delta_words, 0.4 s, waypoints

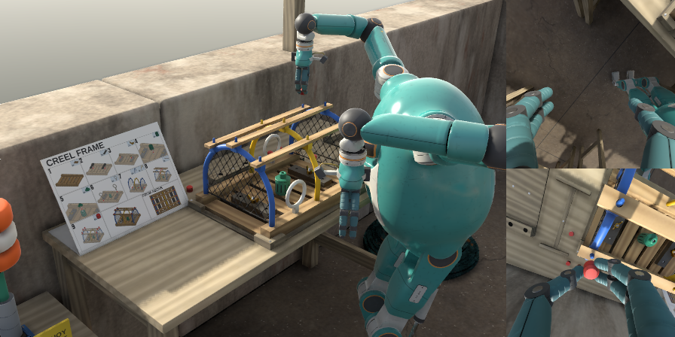R 179 641 1952, 0 100 1, -31 1 -95, 13, tips 0 -17 145, 12 13 146, -12 13 146. L 220 690 1138, 0 100 -1, 16 1 99, 110, tips 0 65 145, 12 -63 146, -12 -63 147. Base. Camera 955, 0 44 90, 100 0 0

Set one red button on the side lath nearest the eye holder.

R right 1 down 13 near 2 tipnear 2 tipleft 1 close 13t500513495i500490496m500487494 L right 0 close 1t500500500i500499500m500500500
